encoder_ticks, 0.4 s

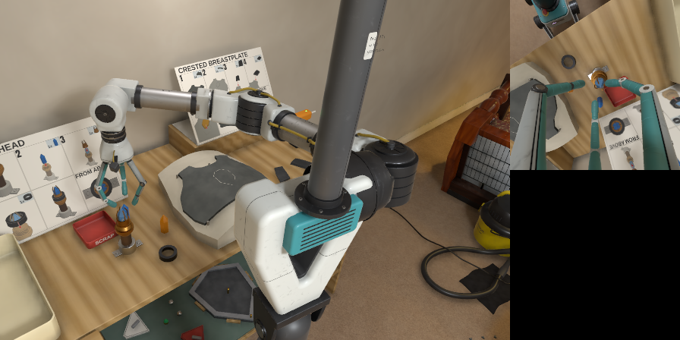R joints 82 -5 -81 58 -102 94 -161, 540 190 1007, -1 0 -100, 74 67 -1, 47, tips 0 -29 199, 26 15 200, -26 15 200. Torso joints 439. Camera -388 365 1800, 67 -44 -60, -50 -86 7
2985,1991,1130,2703,887,3123,220,47,0,-29,199,26,15,200,-26,15,200,439

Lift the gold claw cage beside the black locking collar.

2927,1960,1089,2631,849,3045,193,45,0,-27,199,24,14,200,-24,14,200,439
